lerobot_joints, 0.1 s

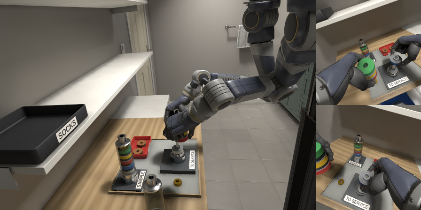R joints 50 -8 -63 107 7 -62 18, 432 -30 188, 0 42 -91, 100 0 0, 28, tips 18 15 124, 16 72 125, 6 45 63, -10 43 55, -22 42 50. L joints -90 43 115 121 0 -80 -33, 400 104 232, 0 -38 -93, -100 0 0, 41, tips 15 -18 124, 24 -73 125, 6 -74 125, -10 -43 56, -22 -42 51. Torso joints 756. Base. Camera 346 735 632, 18 -90 -40, -98 -15 -10
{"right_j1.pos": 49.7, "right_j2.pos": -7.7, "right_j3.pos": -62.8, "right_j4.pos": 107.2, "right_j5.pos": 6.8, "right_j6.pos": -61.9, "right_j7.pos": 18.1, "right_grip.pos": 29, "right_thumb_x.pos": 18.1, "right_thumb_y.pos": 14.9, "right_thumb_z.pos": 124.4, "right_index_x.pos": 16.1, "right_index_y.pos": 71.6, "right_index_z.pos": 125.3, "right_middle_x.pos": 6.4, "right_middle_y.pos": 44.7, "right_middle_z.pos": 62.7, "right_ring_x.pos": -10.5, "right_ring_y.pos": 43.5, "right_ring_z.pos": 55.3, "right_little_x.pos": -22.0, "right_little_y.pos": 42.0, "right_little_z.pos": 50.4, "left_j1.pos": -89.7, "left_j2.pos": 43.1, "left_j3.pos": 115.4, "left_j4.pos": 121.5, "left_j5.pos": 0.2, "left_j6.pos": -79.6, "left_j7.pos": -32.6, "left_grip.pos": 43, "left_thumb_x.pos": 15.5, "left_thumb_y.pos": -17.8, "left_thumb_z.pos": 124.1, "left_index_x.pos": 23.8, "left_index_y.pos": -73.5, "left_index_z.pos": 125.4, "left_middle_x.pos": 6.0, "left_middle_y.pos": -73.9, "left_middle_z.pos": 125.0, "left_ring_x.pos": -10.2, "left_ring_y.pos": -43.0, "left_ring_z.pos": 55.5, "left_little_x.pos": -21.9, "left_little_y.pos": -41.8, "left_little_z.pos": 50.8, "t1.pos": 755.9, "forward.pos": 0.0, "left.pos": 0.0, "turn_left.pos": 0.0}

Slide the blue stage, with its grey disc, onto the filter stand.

{"right_j1.pos": 49.1, "right_j2.pos": -10.5, "right_j3.pos": -59.6, "right_j4.pos": 102.9, "right_j5.pos": 7.4, "right_j6.pos": -56.6, "right_j7.pos": 13.5, "right_grip.pos": 13, "right_thumb_x.pos": 18.1, "right_thumb_y.pos": 46.9, "right_thumb_z.pos": 116.4, "right_index_x.pos": 19.1, "right_index_y.pos": 41.6, "right_index_z.pos": 115.3, "right_middle_x.pos": 6.4, "right_middle_y.pos": 44.5, "right_middle_z.pos": 62.4, "right_ring_x.pos": -10.7, "right_ring_y.pos": 43.8, "right_ring_z.pos": 55.1, "right_little_x.pos": -21.4, "right_little_y.pos": 41.3, "right_little_z.pos": 51.1, "left_j1.pos": -89.7, "left_j2.pos": 43.1, "left_j3.pos": 115.3, "left_j4.pos": 121.5, "left_j5.pos": 0.2, "left_j6.pos": -79.7, "left_j7.pos": -32.5, "left_grip.pos": 27, "left_thumb_x.pos": 16.7, "left_thumb_y.pos": -42.7, "left_thumb_z.pos": 118.0, "left_index_x.pos": 22.7, "left_index_y.pos": -64.0, "left_index_z.pos": 123.4, "left_middle_x.pos": 6.0, "left_middle_y.pos": -59.9, "left_middle_z.pos": 120.2, "left_ring_x.pos": -10.3, "left_ring_y.pos": -43.1, "left_ring_z.pos": 55.3, "left_little_x.pos": -21.2, "left_little_y.pos": -40.9, "left_little_z.pos": 51.5, "t1.pos": 755.9, "forward.pos": -0.2, "left.pos": 0.0, "turn_left.pos": 0.0}
